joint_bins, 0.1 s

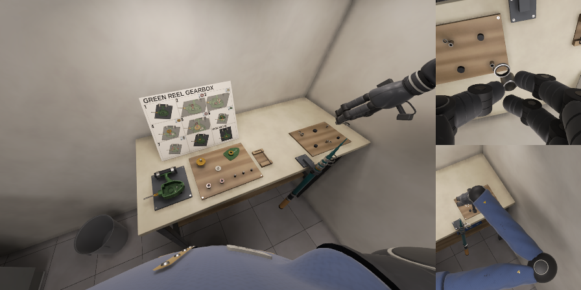R joints 21 110 -12 129 -57 17 37, 569 -505 234, 38 24 -89, -16 97 19, 4, tips 0 -16 176, 15 16 179, -15 4 176. Torso joints 599. Base. Camera 130 -10 592, 66 -1 -75, -2 -100 -1

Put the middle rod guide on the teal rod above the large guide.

128 130 127 126 128 143 100 0 128 128 128 128 128 128 128 128 128 130 128 128 128
